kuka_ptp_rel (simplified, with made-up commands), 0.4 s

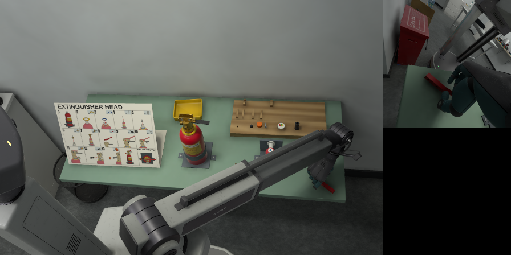R joints 39 70 303 -8 -104 167, 523 -433 17, 4 -2 -100, -90 43 -4, 7, tips 18 29 104, 18 66 105, 6 36 87, -9 31 78, -18 32 70. Torso joints 707. Base. Camera -233 -380 1557, 48 28 -83, 29 -94 -15

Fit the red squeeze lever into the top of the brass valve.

PTP_REL {A1 -0.01, A2 -0.93, A3 5.5, A4 0.03, A5 0.92, A6 0.13}
GRIP(7.3)
